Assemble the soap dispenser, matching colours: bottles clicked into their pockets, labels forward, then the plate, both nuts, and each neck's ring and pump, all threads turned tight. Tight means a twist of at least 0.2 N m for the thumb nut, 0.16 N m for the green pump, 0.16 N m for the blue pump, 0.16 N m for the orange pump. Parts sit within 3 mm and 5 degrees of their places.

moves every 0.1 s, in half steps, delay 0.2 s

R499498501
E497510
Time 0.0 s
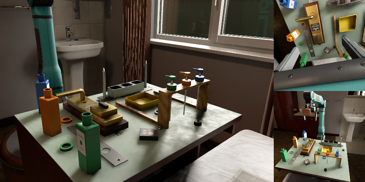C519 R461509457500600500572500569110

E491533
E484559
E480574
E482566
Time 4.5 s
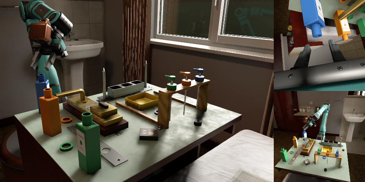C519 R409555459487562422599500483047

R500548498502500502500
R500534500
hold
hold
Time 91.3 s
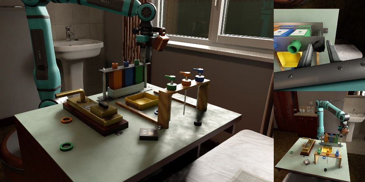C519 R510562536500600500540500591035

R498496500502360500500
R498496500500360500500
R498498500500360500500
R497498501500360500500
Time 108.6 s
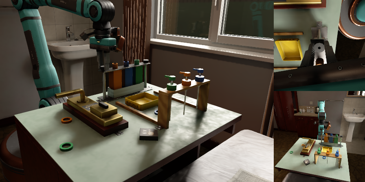C519 R463562495500600500433500574025

R497502501500634500500
R497502501500634500500
R498502502500634500500
R496502502500634500500
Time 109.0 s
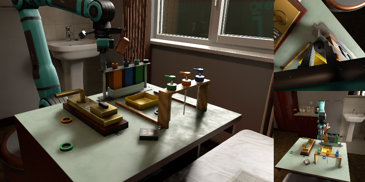C519 R463562495500600500505500600025

R497502503500634500500
R496502502500636500500
R497502502500636500500
R497502503500636500500
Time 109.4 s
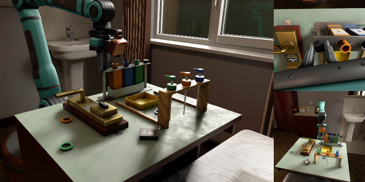C519 R463562495500600500574500568025

R497502501500634500500
R497502501500634500500
R498502502500634500500
R498502502500634500500
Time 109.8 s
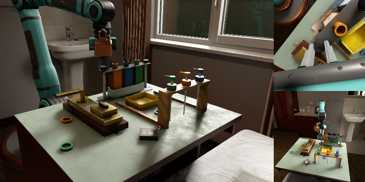C519 R463562495500600500600500496025

R499502502500634500500
R498502501500634500500
R498502501500636500500
R499502501500636500500
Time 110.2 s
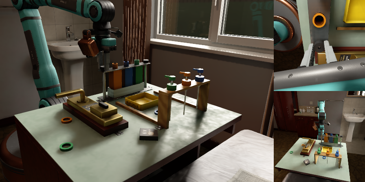C519 R463562495500600500568500427025

R499502502500636500500
R497502501500634500500
R498502502500626500500
R498502502500590500500
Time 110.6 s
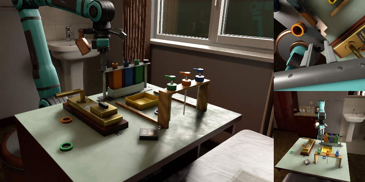C519 R463562495500600500496500400025

R498502502500550500500
hold
hold
hold
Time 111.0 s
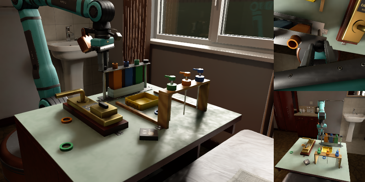C519 R463562495500600500458500409025

hold
R498502501500500500510
hold
hold
hold
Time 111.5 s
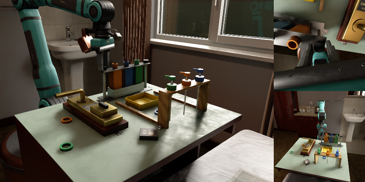C519 R463562495500600500458500409035

R498498501500476500500
R498498501500432500500
R499498503500392500500
R499496503500370500500
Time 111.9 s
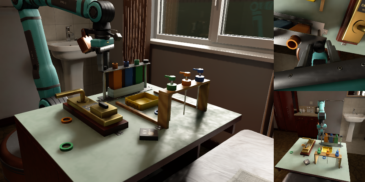C519 R463562495500600500470500405035

R498496502500362500500
R498496502500360500500
R498498501500360500500
R499498502501360498500
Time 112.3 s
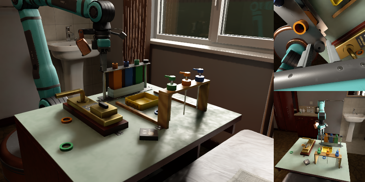C519 R463562495500600500546500411035

R499498502501360498500
R498498501499360498500
R498498501499360498500
R498498501499360498500
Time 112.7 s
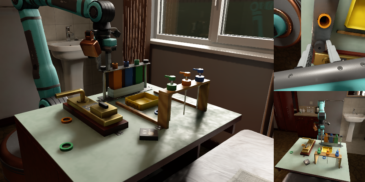C519 R463562495500600501596501473035

R498498500500360500500
R498498500500360500500
R499498502500360500500
R499498502501360498500
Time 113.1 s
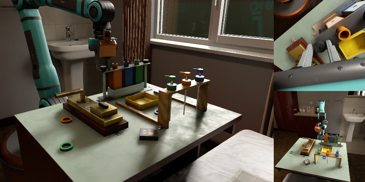C519 R463562495499600500585500552035

R499496501501360499500
R498496501500360500500
R498498501500360500500
R498498500500360500500
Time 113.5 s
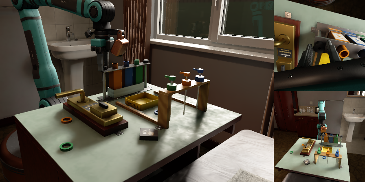C519 R463562495500600500520500598035

R498498500500360500500
R500498502500358498500
R499498502501358498500
R499498502500360500500
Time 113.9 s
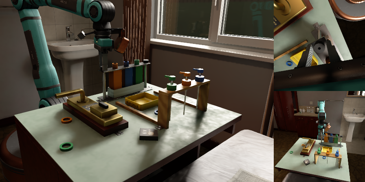C519 R463562495500600499441500581035

R499498501500360500500
R498498501500360500500
R498498501500360500500
R498496500500360500500
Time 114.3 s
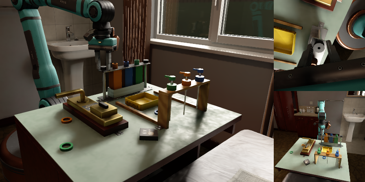C519 R463562495501600500401501512035

R500496502500384502500
R499498502499428502500
hold
R499498502500492500500
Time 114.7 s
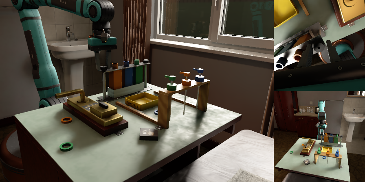C519 R463562495500600500416500446035

R499498502500500500465
hold
R497498500500500500500
hold
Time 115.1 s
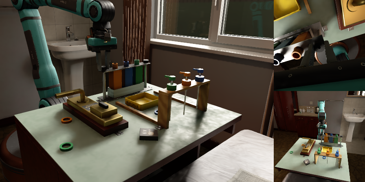C519 R463562495500600500418500443025

R497498501500524500500
R497498500500568500500
R497498501500610500500
R497498501500632500500
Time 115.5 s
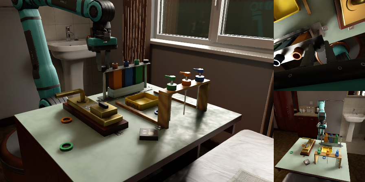C519 R463562495500600500411500454025

R498498499500640500500
R498498500500640500500
R498498500500642500500
R498498501500642500500
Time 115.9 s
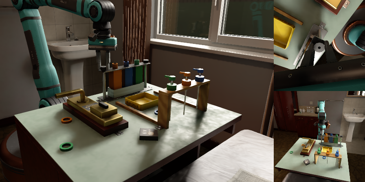C519 R463562495500600500405500530025

R497498499500642500500
R497498500500642500500
R497498500499642502500
R496498500499642502500
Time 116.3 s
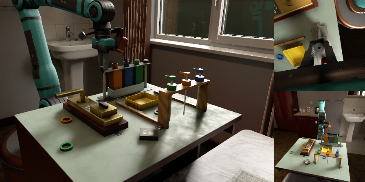C519 R463562495500600500457500590025

R496498501500642500500
R496498502500642500500
R496498501500642502500
R496498501501640502500
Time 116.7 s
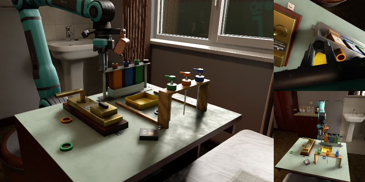C519 R463562495500600500537500593025

R497498502501640502500
R497498503500640500500
R496498502500642500500
R497498503500642500500
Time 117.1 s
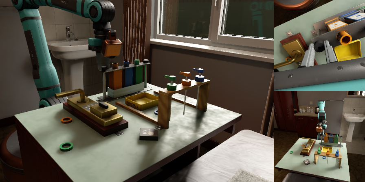C519 R463562494500600500593500536025

R498498502500642500500
R498498502500642500500
R499498502500642500500
R499498503500640500500
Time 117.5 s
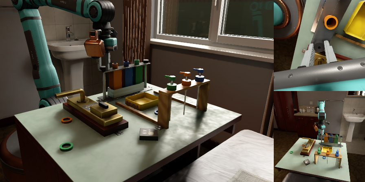C519 R463562494500600500590500456025

R498498501500640500500
R499498502500640500500
R499498502500640500500
R499498502500640500500
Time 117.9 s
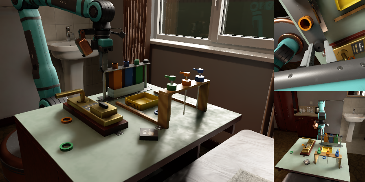C519 R463562495500600500528500404025

R498498502500616500500
R498498502500572500500
hold
hold
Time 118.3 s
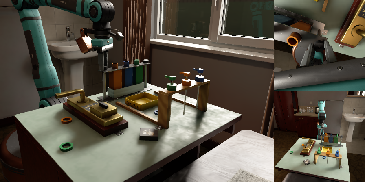C519 R463562495500600500461500408025

R498498501
hold
R498498501500500500510
hold
hold
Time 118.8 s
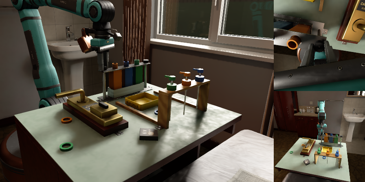C519 R463562495500600500458500409025

hold
R498498501500492500500
R498498501500454500500
R499498503500412500500
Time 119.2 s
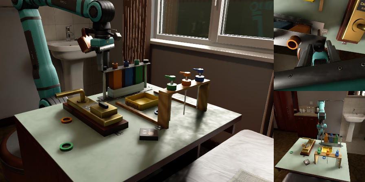C519 R463562495500600500458500409035

R499498503500378500500
R500498502500364500500
R500498500500360500500
R498498500500360500500
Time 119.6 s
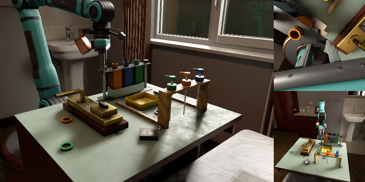C519 R463562495500600500517500401035

R497498501500360500500
R499498502501360498500
R499498501501360499500
R498498501500360500500
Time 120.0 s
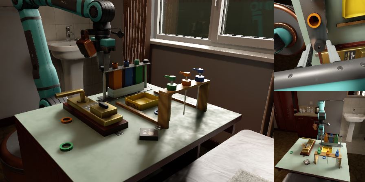C519 R463562495500600500584500445035

R498498501499360498500
R498498502500360498500
R498498502500360498500
R498498501500360500500
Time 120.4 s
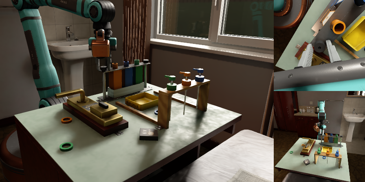C519 R463562495500600500597500524035

R497498501500360500500
R499498502500360500500
R498498501500360500500
R498498501500360500500
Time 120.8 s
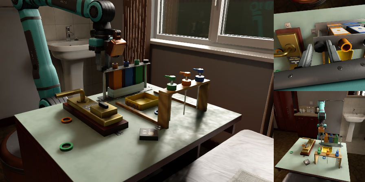C519 R463562495499600500548500588035

R498498501502360499500
R500498500502360500500
R500498500500360498500
R499498502501360498500
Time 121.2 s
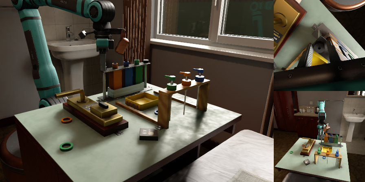C519 R463562495499600500469500595035

R499498502500360500500
R499498501500360500500
R498498501500360500500
R498498501500360500500
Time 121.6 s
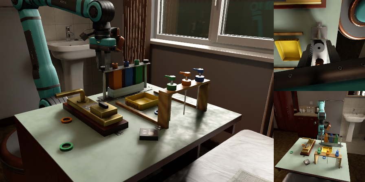C519 R463562495500600500409500542035

R498498500500360500500
R498498502500366500500
R500498502500404500500
R499498502
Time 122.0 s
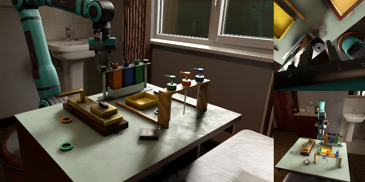C519 R463562495501600500407500462035

hold
R497498501500496500465
hold
R497498500
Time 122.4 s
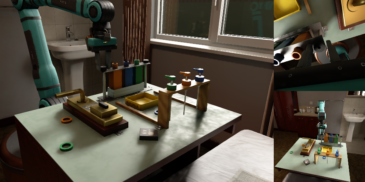C519 R463562495501600500418500443026

hold
R497498500500508500500
R497498500500546500500
R497498501500590500500
R497498501500624500500
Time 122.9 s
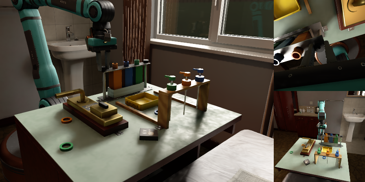C519 R463562495501600500417500444025

R497498501500638500500
R498498502500642500500
R498498500500642500500
R496498501500642500500
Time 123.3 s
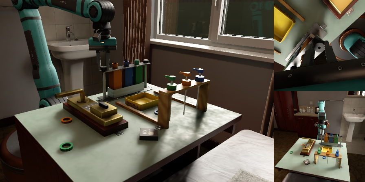C519 R463562495500600500400500510025

R496498502500642500500
R496498501500642500500
R496498502500642500500
R497498501500642500500
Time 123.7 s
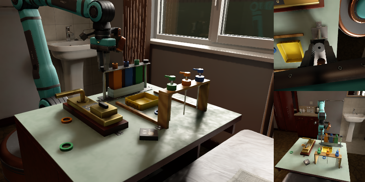C519 R463562495500600500439500579025

R496498501500642500500
R496498501500642500500
R496498502500642500500
R496498501500642500500
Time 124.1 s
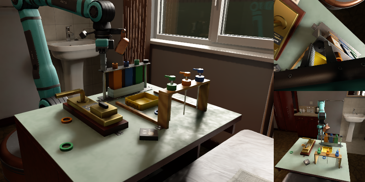C519 R463562495500600500517500599025

R496498502500642500500
R497498503500642500500
R496498502500642500500
R496498503500642500500
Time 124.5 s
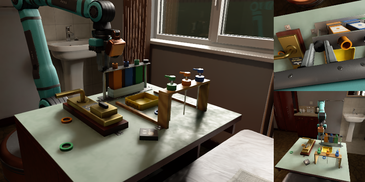C519 R463562495500600500584500555025

R497498503500644500500
R498498502500644500500
R496498503500642500500
R497498503500642500500
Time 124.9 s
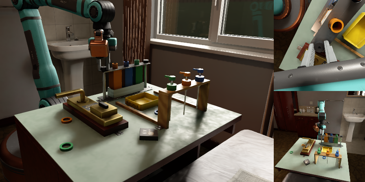C519 R463562495500600500597500476025

R497498502500642500500
R497498503500642500500
R499498502500642500500
R497498501500642500500
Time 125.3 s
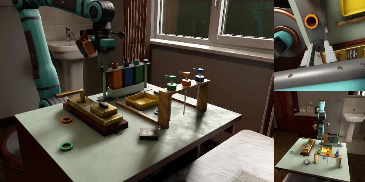C519 R463562495500600500548500412025

R498498502500634500500
R498498502500596500500
hold
hold
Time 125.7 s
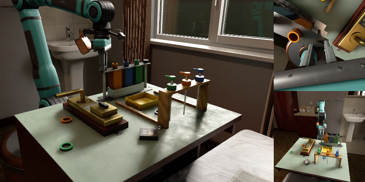C519 R463562495500600500470500405025

R498498501500504500500
hold
hold
R498498501500500500510
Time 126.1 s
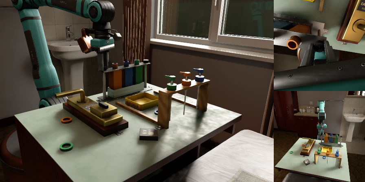C519 R463562495500600500458500409025

hold
hold
hold
R498498501500476500500
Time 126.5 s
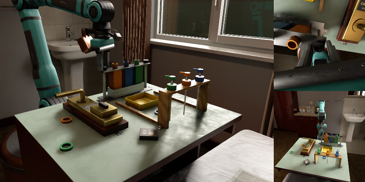C519 R463562495500600500457500409035

R498498501500432500500
R499498503500392500500
R499498503500368500500
R498498502500362500500
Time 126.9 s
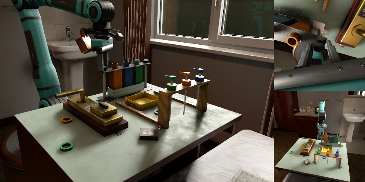C519 R463562495500600500487500401035

R498498502500360500500
R498498501500360500500
R499498502501360498500
R499498502501360498500
